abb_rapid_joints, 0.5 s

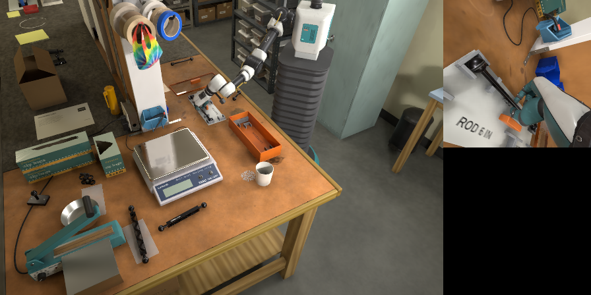R joints 46 15 46 -25 -79 24, 559 -487 20, -39 -25 -89, 73 -67 -14, 1, tips 15 35 123, 16 60 124, 7 43 70, -10 40 62, -22 40 56. Torso joints 452. Base. Camera 1897 179 1120, -67 -27 -69, -37 93 0
MoveAbsJ [46.2,15.0,45.9,-25.0,-78.9,24.2], vmax, fine, tool0;
g_MoveTo 1.2;
Set_thumb [15.1,35.3,123.3];
Set_index [16.2,59.9,124.1];
Set_middle [6.5,43.2,69.5];
Set_ring [-9.7,40.3,61.7];
Set_little [-21.6,39.8,56.2];
Set_torso [451.5];
Set_base [0.0,0.0,0.0];

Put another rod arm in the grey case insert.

MoveAbsJ [45.9,16.5,58.2,-22.1,-86.1,14.4], vmax, fine, tool0;
g_MoveTo 2.1;
Set_thumb [14.9,33.9,123.7];
Set_index [15.0,61.0,124.6];
Set_middle [6.6,44.2,68.6];
Set_ring [-9.7,40.7,60.9];
Set_little [-21.5,40.4,54.7];
